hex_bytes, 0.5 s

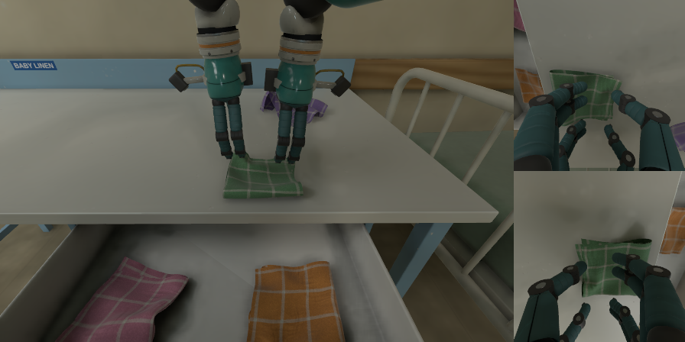R 50 205 376, -7 100 2, 0 2 -100, 36, tips 0 -27 146, 12 26 147, -12 26 147. L -39 197 379, 9 100 2, 0 -2 100, 34, tips 0 26 146, 12 -25 147, -12 -25 146. Base. Head 0 34. Camera 1058, 0 56 83, 100 0 0

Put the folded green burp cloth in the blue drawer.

7B0AA97BF9E28837EA9AD8007C5801800841801800841801A586BA6FC69B880806B92800800800800800800800800800800800800800800
